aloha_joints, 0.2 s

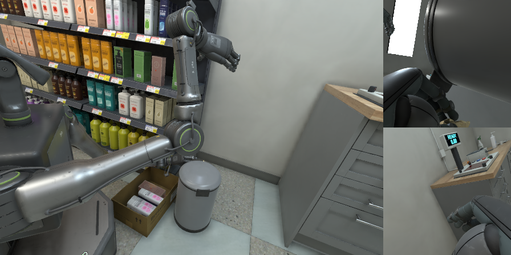R joints 100 13 86 19 -111 86, 712 9 992, 46 72 -52, 86 -50 8, 114, tips 18 -13 147, 25 124 148, 5 125 149, -15 125 145, -33 123 122. L joints 25 12 63 144 -40 -164, 821 215 301, 97 -20 -12, 2 58 -81, 3, tips 18 -45 148, 29 -64 149, 7 -67 149, -12 -51 67, -26 -50 60. Torso joints 140. Camera 303 -643 1045, 42 80 -44, 91 -40 13
[0.439, 0.213, 1.099, 2.508, -0.703, -2.854, 0.02, 0.018, -0.045, 0.148, 0.029, -0.064, 0.149, 0.007, -0.067, 0.149, -0.012, -0.051, 0.067, -0.026, -0.050, 0.060, 1.738, 0.229, 1.509, 0.336, -1.938, 1.500, 1.00, 0.018, -0.013, 0.147, 0.025, 0.124, 0.148, 0.005, 0.125, 0.149, -0.015, 0.125, 0.145, -0.033, 0.123, 0.122, 0.140]

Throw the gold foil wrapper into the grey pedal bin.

[0.435, 0.201, 1.109, 2.494, -0.698, -2.849, 0.00, 0.019, -0.051, 0.146, 0.027, -0.060, 0.148, 0.007, -0.065, 0.148, -0.012, -0.051, 0.067, -0.025, -0.049, 0.061, 1.738, 0.229, 1.508, 0.336, -1.937, 1.500, 1.00, 0.018, -0.013, 0.147, 0.025, 0.124, 0.148, 0.005, 0.125, 0.149, -0.015, 0.125, 0.145, -0.033, 0.123, 0.122, 0.140]
